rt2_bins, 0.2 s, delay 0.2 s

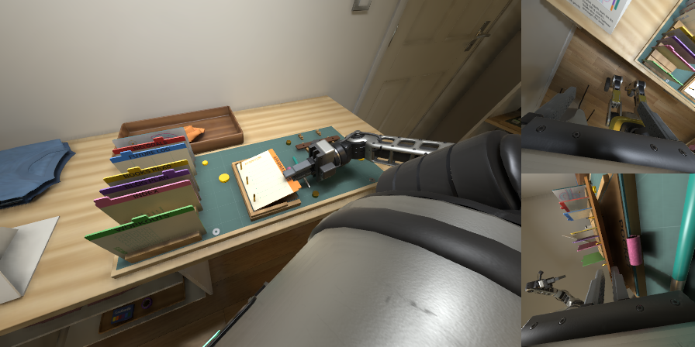R 282 -314 76, 35 90 -25, -9 -23 -97, 14. L 298 248 363, 0 0 -100, 0 -100 0, 110. Base. Head -41 48. Camera 99 -52 427, 51 -45 -74, -66 -75 0

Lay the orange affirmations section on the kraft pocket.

0 122 112 139 127 127 129 223 128 128 128 128 128 128 0 128 128 128 128 128
